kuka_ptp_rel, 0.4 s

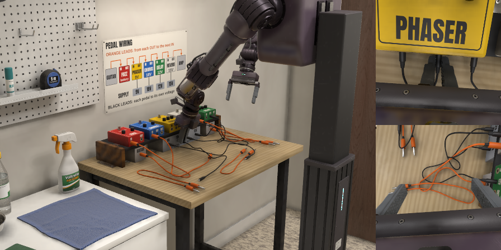R joints 37 56 -46 83 -82 2 2, 440 -271 185, -10 46 -88, 98 21 0, 110. L joints 41 2 -65 47 -35 -50 91, 554 -11 39, 30 0 -95, -1 -100 0, 10. Torso joints 914. Base. Camera -833 1640 741, 61 -74 -28, -77 -64 1

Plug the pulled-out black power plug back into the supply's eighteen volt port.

R: PTP_REL {A1 0.35, A2 -0.37, A3 -0.19, A4 -0.73, A5 -0.18, A6 -0.04, A7 -0.29}
L: PTP_REL {A1 1.09, A2 -1.61, A3 0.43, A4 -3.54, A5 0.42, A6 1.28, A7 -1.37}
L: GRIP(0.0)
